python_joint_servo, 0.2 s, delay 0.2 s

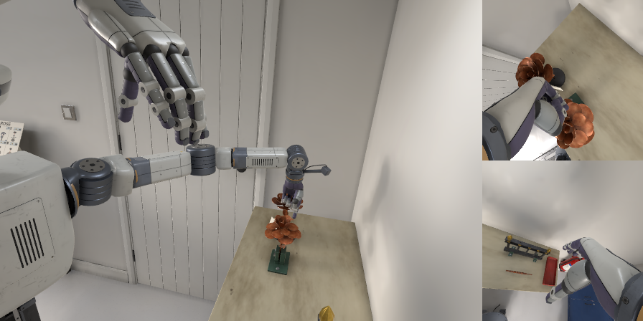R joints 149 -5 -97 48 -67 98 -128, 481 76 1527, 0 0 -100, 100 0 0, 96, tips 15 -12 123, 21 106 124, 4 106 125, -13 107 122, -28 104 102. L joints 73 76 -65 47 75 -91 72, 449 726 1035, 11 -48 -87, 19 -85 50, 0, tips 21 -44 80, 18 -46 124, 6 -44 74, -10 -40 66, -22 -39 60. Torso joints 766. Base. Camera 736 -167 1620, -46 80 -38, 86 51 4
right.servo_j([2.604, -0.081, -1.701, 0.831, -1.178, 1.714, -2.227])
right.gripper.move(0.096)
right.move_thumb(0.015, -0.012, 0.123)
right.move_index(0.021, 0.106, 0.124)
right.move_middle(0.004, 0.106, 0.125)
right.move_ring(-0.013, 0.107, 0.122)
right.move_little(-0.028, 0.104, 0.102)
left.servo_j([1.267, 1.324, -1.140, 0.813, 1.306, -1.580, 1.260])
left.gripper.move(0.000)
left.move_thumb(0.021, -0.044, 0.080)
left.move_index(0.018, -0.046, 0.124)
left.move_middle(0.006, -0.044, 0.074)
left.move_ring(-0.010, -0.040, 0.066)
left.move_little(-0.022, -0.039, 0.060)
torso.move(0.766)
base.move(0.000, 0.000, 0.000)

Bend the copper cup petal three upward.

right.servo_j([2.606, -0.077, -1.700, 0.838, -1.176, 1.714, -2.223])
left.servo_j([1.262, 1.187, -1.124, 0.672, 1.314, -1.540, 0.965])
left.move_thumb(0.021, -0.044, 0.081)
left.move_index(0.018, -0.047, 0.124)
left.move_middle(0.006, -0.043, 0.075)
